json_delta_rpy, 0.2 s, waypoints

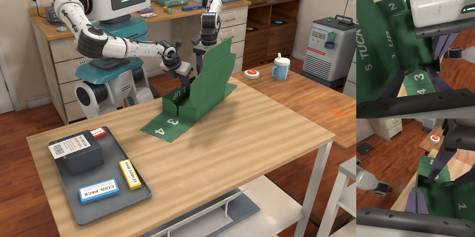R 397 61 50, -2 58 -82, 100 3 0, 3. L 479 105 83, 3 0 -100, -100 -1 -3, 77. Base. Camera 1142 -991 695, -51 67 -54, 80 60 -1

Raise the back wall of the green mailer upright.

{"right": {"position": {"x": 4.2, "y": -14.4, "z": 13.4}, "rotation": {"roll": -0.2, "pitch": -1.0, "yaw": -1.0}, "grip": 0.18}, "left": {"position": {"x": -2.7, "y": -7.4, "z": -14.0}, "rotation": {"roll": -0.2, "pitch": 1.4, "yaw": 0.0}, "grip": 0.61}, "base": {"forward": 0.0, "left": -0.1, "turn_left": 0.0}}
